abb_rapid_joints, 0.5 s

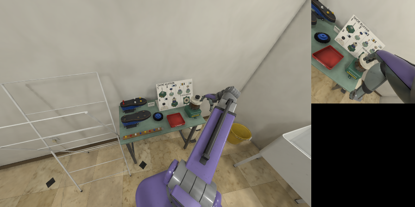R joints 57 100 55 31 -79 -57, 452 -424 292, 0 0 -100, 100 0 0, 93, tips 15 -10 122, 23 103 119, 6 105 123, -9 32 80, -20 33 75. Torso joints 697. Base. Camera 33 143 881, 67 -23 -70, -33 -95 0
MoveAbsJ [56.5,100.3,54.6,30.7,-79.4,-56.6], vmax, fine, tool0;
g_MoveTo 93.1;
Set_thumb [15.0,-9.9,122.0];
Set_index [23.4,103.3,119.1];
Set_middle [6.1,105.1,122.9];
Set_ring [-9.1,32.0,80.0];
Set_little [-19.8,33.0,75.0];
Set_torso [697.4];
Set_base [0.0,0.0,0.0];

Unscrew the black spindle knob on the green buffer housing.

MoveAbsJ [53.6,100.4,52.0,24.9,-72.8,-43.3], vmax, fine, tool0;
g_MoveTo 71.6;
Set_thumb [15.1,3.3,122.1];
Set_index [23.3,89.5,123.1];
Set_middle [6.1,92.0,122.9];
Set_ring [-8.6,31.7,78.7];
Set_little [-17.9,32.8,71.1];
Set_base [-0.1,0.0,0.0];
